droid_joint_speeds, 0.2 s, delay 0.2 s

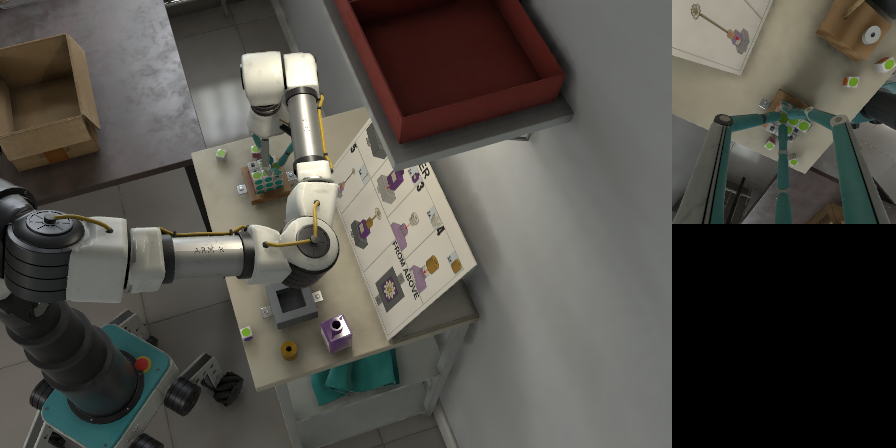R joints 57 49 -57 93 -111 97 79, 526 -241 100, 0 0 -100, -74 67 0, 14, tips 0 -12 198, 13 5 199, -13 6 199. Torso joints 408. Camera -162 -789 1389, 42 24 -87, 48 -88 -1

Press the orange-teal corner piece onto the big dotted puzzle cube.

[-0.04, 0.00, -0.01, 0.00, -0.02, -0.04, 0.00, 1.00, 0.000, 0.000, 0.000, 0.000, 0.000, 0.000, 0.000, 0.000, 0.000, 0.000]
